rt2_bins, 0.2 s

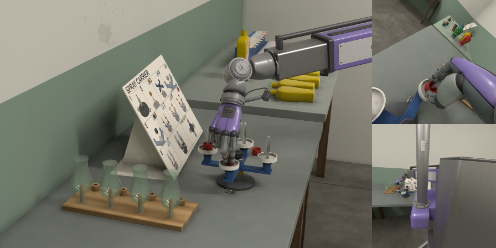R 521 482 112, 0 0 -100, 0 100 0, 21, tips 15 29 122, 24 65 123, 6 66 122, -8 28 64, -17 31 57. Base. Camera 207 1932 720, 27 -90 -33, -96 -30 2

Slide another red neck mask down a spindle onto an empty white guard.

0 128 128 126 128 128 128 196 128 122 130 128 132 128 128 132 128 127 128 129 128 128 127 128 128 128
